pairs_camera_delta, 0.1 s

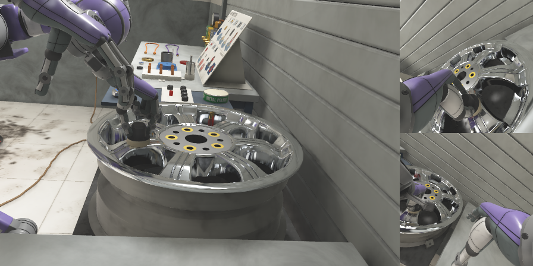R -169 -61 522, -10 92 37, 99 6 12, 96, tips 15 -12 123, 21 106 124, 4 106 125, -13 107 122. L -132 -7 768, -9 92 37, -90 8 -42, 13, tips 16 -27 124, 15 -67 124, 7 -44 63, -10 -43 56. Base. Camera 1197, 10 -92 -37

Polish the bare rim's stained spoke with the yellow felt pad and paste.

R: position x=+1 y=+0 z=+0 | L: position x=+27 y=+0 z=+15 rotation rx=+0.0 ry=-0.1 rz=+0.3 grip=-13 thumb thumb_x=+1 thumb_y=-15 thumb_z=-4 index index_x=+2 index_y=+13 index_z=-3 middle middle_x=+0 middle_y=+0 middle_z=+0 ring ring_x=+0 ring_y=+1 ring_z=+0 | base forward=+0 left=+0 turn_left=+0.0
